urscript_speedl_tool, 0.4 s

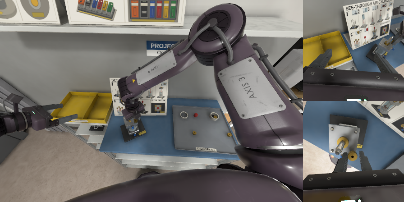R -93 535 306, 0 100 0, 79 0 61, 30. L -402 398 275, 42 57 70, 86 0 -51, 110. Base. Camera 707, 0 76 65, 100 0 0

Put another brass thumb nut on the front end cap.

speedl(in_tool([-0.010, 0.009, -0.035, 0.00, 0.01, -0.79]), a=5) # right
rq_move(186) # right
speedl(in_tool([0.000, 0.000, 0.000, 0.00, 0.00, 0.00]), a=5) # left
rq_move(0) # left
set_base([0.000, 0.000, 0.000])
